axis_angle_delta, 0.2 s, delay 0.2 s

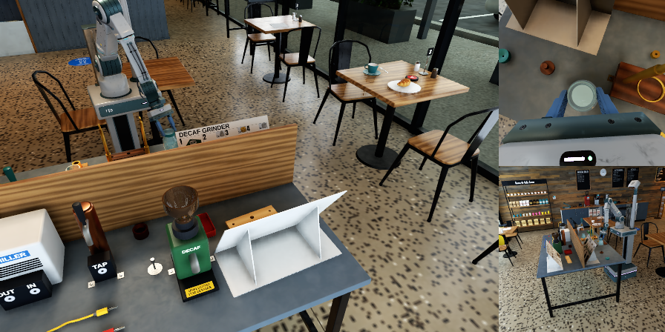R 487 148 162, 46 15 -87, 29 -96 -1, 54. Base. Camera 1895 -177 949, -71 39 -58, 48 87 -1

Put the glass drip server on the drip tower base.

position: 0.3 -10.5 0.0; rotation: -0.04 -0.07 -1.00 4.1; gripper: 4.4
